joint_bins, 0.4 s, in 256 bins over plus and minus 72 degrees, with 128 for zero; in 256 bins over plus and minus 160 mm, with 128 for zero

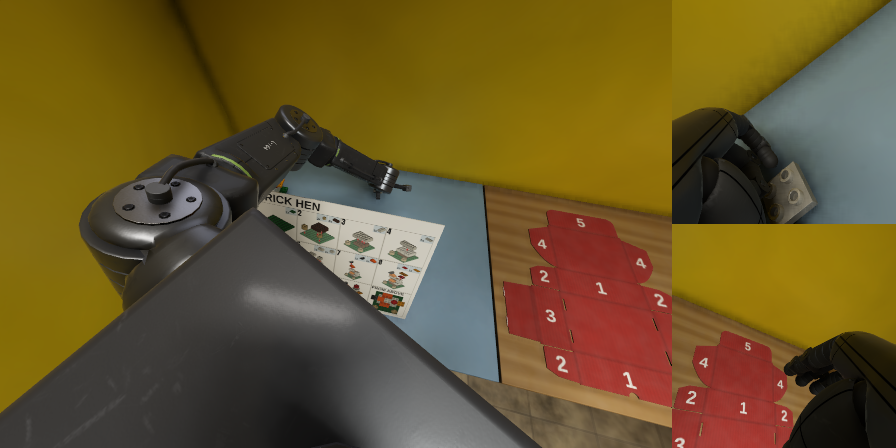R joints -3 115 16 120 -85 58 -139, 461 -333 1290, 0 0 -100, 100 0 0, 81, tips 13 -10 103, 18 89 104, 3 90 105, -11 90 102, -24 88 86. L joints 66 30 -112 66 35 -54 110, 590 261 838, 0 0 -100, -79 -61 0, 29, tips 13 -11 90, 13 -68 91, 5 -37 63, -8 -34 56, -18 -32 50. Torso joints 868. Base. Head 40 61. Camera 103 41 1519, 36 31 -88, 65 -76 0

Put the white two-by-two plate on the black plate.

128 128 128 128 128 128 128 255 128 128 128 128 128 128 128 128 128 128 128 128 128 128 128 128 128 128 128 128 128 128 68 129 124 128 129 132 128 128 128 128 128 128 128 128 128 128 128 128 128 128 128 128
